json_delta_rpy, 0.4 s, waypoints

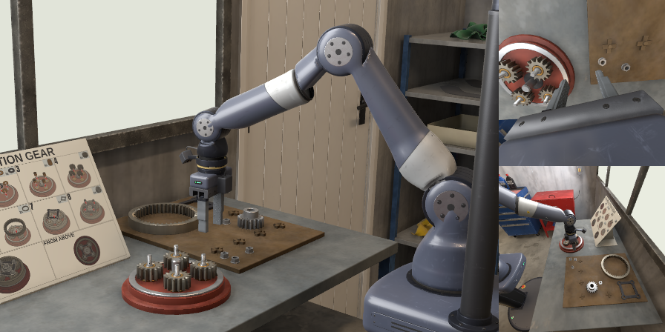R 562 152 112, 0 0 -100, 20 -98 0, 54. Base. Camera -532 1414 673, 60 -76 -25, -78 -62 2

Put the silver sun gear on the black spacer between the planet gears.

{"arm": {"position": {"x": 49.9, "y": -134.7, "z": -3.1}, "rotation": {"roll": -0.1, "pitch": 0.4, "yaw": -1.1}}}
